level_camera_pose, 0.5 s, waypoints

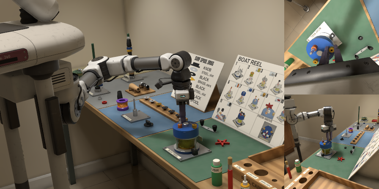R 105 625 1576, -1 100 0, 1 0 100, 16. Camera 744, -2 31 95, 100 8 0
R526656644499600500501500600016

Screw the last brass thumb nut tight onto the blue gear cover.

R526657644499600500533500594031
